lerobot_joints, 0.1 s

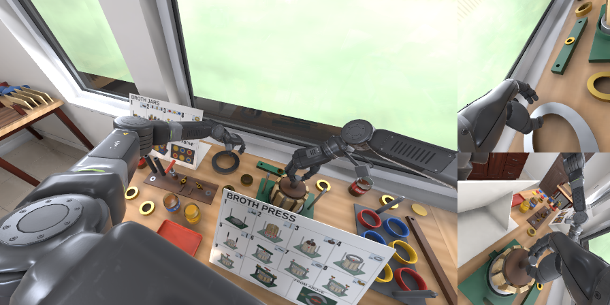R joints 91 25 -106 79 131 -59 -72, 455 -34 196, -2 -1 -100, -35 94 -1, 16, tips 15 31 124, 23 62 125, 6 62 124, -10 43 56, -22 42 51. L joints 67 43 -94 65 94 -28 -18, 582 263 46, 1 0 -100, -83 56 -1, 36, tips 15 -22 125, 24 -72 125, 7 -73 125, -10 -40 66, -21 -39 60. Torso joints 375. Base. Head 27 48. Camera 65 37 685, 59 30 -75, 46 -89 0
{"right_j1.pos": 90.7, "right_j2.pos": 25.3, "right_j3.pos": -106.5, "right_j4.pos": 78.9, "right_j5.pos": 130.5, "right_j6.pos": -59.1, "right_j7.pos": -72.3, "right_grip.pos": 17, "right_thumb_x.pos": 15.1, "right_thumb_y.pos": 30.8, "right_thumb_z.pos": 123.9, "right_index_x.pos": 23.3, "right_index_y.pos": 62.3, "right_index_z.pos": 125.1, "right_middle_x.pos": 5.7, "right_middle_y.pos": 61.6, "right_middle_z.pos": 124.4, "right_ring_x.pos": -10.0, "right_ring_y.pos": 43.0, "right_ring_z.pos": 55.8, "right_little_x.pos": -21.8, "right_little_y.pos": 41.7, "right_little_z.pos": 51.1, "left_j1.pos": 66.5, "left_j2.pos": 42.5, "left_j3.pos": -93.8, "left_j4.pos": 64.9, "left_j5.pos": 93.8, "left_j6.pos": -28.1, "left_j7.pos": -18.2, "left_grip.pos": 37, "left_thumb_x.pos": 15.0, "left_thumb_y.pos": -21.7, "left_thumb_z.pos": 124.6, "left_index_x.pos": 24.1, "left_index_y.pos": -72.3, "left_index_z.pos": 125.0, "left_middle_x.pos": 6.8, "left_middle_y.pos": -72.6, "left_middle_z.pos": 125.4, "left_ring_x.pos": -9.7, "left_ring_y.pos": -40.4, "left_ring_z.pos": 66.3, "left_little_x.pos": -21.0, "left_little_y.pos": -38.9, "left_little_z.pos": 59.6, "t1.pos": 374.9, "forward.pos": 0.0, "left.pos": 0.0, "turn_left.pos": 0.0, "pan.pos": 27.2, "tilt.pos": 48.1}

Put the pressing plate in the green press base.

{"right_j1.pos": 88.3, "right_j2.pos": 24.7, "right_j3.pos": -106.5, "right_j4.pos": 77.6, "right_j5.pos": 129.3, "right_j6.pos": -58.0, "right_j7.pos": -73.5, "right_grip.pos": 1, "right_thumb_x.pos": 16.6, "right_thumb_y.pos": 46.5, "right_thumb_z.pos": 119.1, "right_index_x.pos": 22.4, "right_index_y.pos": 54.0, "right_index_z.pos": 122.6, "right_middle_x.pos": 6.0, "right_middle_y.pos": 55.6, "right_middle_z.pos": 122.2, "right_ring_x.pos": -10.3, "right_ring_y.pos": 42.5, "right_ring_z.pos": 56.0, "right_little_x.pos": -21.1, "right_little_y.pos": 40.9, "right_little_z.pos": 51.4, "left_j1.pos": 66.5, "left_j2.pos": 42.5, "left_j3.pos": -93.8, "left_j4.pos": 64.9, "left_j5.pos": 93.8, "left_j6.pos": -28.1, "left_j7.pos": -18.2, "left_grip.pos": 37, "left_thumb_x.pos": 15.1, "left_thumb_y.pos": -21.6, "left_thumb_z.pos": 124.6, "left_index_x.pos": 24.1, "left_index_y.pos": -72.3, "left_index_z.pos": 125.0, "left_middle_x.pos": 6.7, "left_middle_y.pos": -72.6, "left_middle_z.pos": 125.3, "left_ring_x.pos": -9.7, "left_ring_y.pos": -40.6, "left_ring_z.pos": 66.3, "left_little_x.pos": -20.8, "left_little_y.pos": -38.8, "left_little_z.pos": 59.6, "t1.pos": 374.9, "forward.pos": 0.1, "left.pos": 0.1, "turn_left.pos": 0.0, "pan.pos": 27.1, "tilt.pos": 48.1}
